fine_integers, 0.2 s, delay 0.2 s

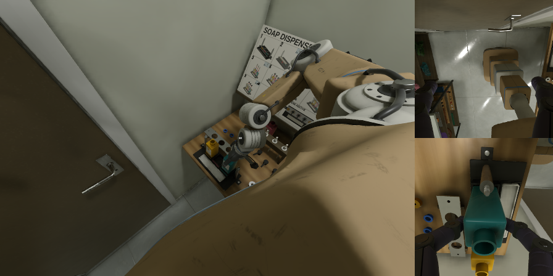R 235 -325 974, 21 -1 -98, 0 100 -1, 42, tips 0 -29 145, 0 29 146. L 394 228 1414, 0 0 -100, 0 -100 0, 126, tips 0 75 146, 0 -74 147. Base. Head -40 55. Camera 70 -48 1584, 44 -37 -82, -64 -77 0
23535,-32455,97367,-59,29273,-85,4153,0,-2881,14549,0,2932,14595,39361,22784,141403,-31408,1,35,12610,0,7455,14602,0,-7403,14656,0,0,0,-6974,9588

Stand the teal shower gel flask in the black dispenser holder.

23540,-32467,96710,-59,29267,-71,2666,0,-655,13773,0,-255,13404,39346,22763,141410,-31412,1,44,12610,0,7455,14602,0,-7403,14656,12,-1,0,-6972,9586
